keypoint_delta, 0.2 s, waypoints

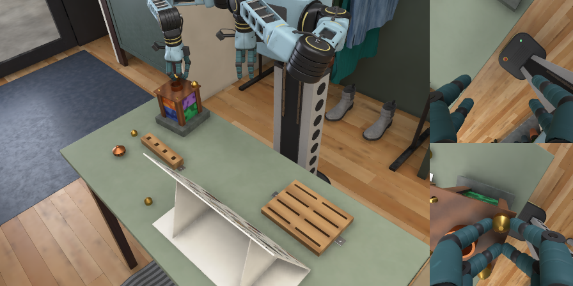R -197 730 1178, 2 100 0, 36 0 93, 19, tips 19 -18 131, 19 17 131, -19 6 127, -19 -6 127. L 44 644 1061, 0 100 0, 17 0 99, 79, tips 19 48 131, 19 -48 131, -19 -48 131, -19 48 131. Base. Camera 895, -6 67 74, 100 10 0

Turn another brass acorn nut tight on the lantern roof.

R501499509519499494480499507t500498500i500502500m500502500r500498500 L500500500501500505500500496t500500500i500500500m500499500r500501500 B500500500
